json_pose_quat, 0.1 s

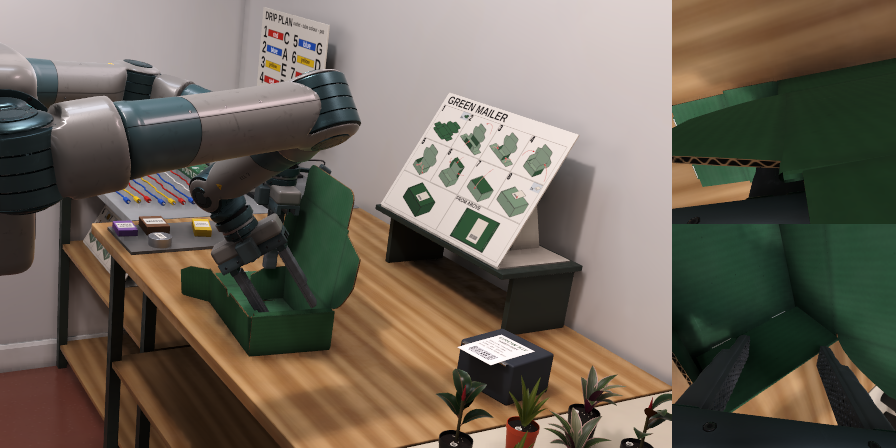R 591 2 75, 50 -30 -82, 70 -42 58, 74. L 652 215 84, -4 0 -100, -14 -99 0, 0. Base. Camera -158 -1354 721, 50 82 -29, 87 -49 11
{"right": {"position": [0.591, 0.002, 0.075], "rotation": [0.263, 0.830, 0.469, 0.150], "gripper": 0.074}, "left": {"position": [0.652, 0.215, 0.084], "rotation": [0.001, -0.997, 0.072, 0.020], "gripper": 0.000}, "base": [0.000, 0.000, 0.000]}

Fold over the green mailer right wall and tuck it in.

{"right": {"position": [0.596, 0.000, 0.068], "rotation": [0.264, 0.832, 0.466, 0.148]}, "left": {"position": [0.651, 0.215, 0.064], "rotation": [0.003, -0.997, 0.073, 0.028]}}
